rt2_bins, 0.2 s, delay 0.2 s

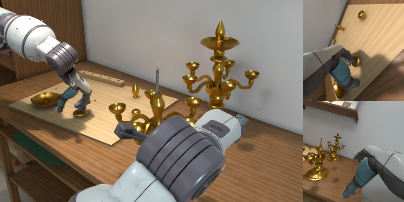R 602 -497 278, 29 43 -86, 88 23 41, 119, tips 21 -14 152, 30 130 154, 6 130 155. L 582 314 57, -36 36 -86, -92 -30 25, 65, tips 21 -15 153, 33 -101 155, 9 -101 155. Base. Camera 236 -939 664, 45 79 -42, 86 -50 -3

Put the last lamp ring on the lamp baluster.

0 128 128 128 128 128 128 0 128 128 128 128 128 128 128 128 128 129 106 128 127 128 123 115 128 128 128 128 127 128 128 128 128 128 128 128
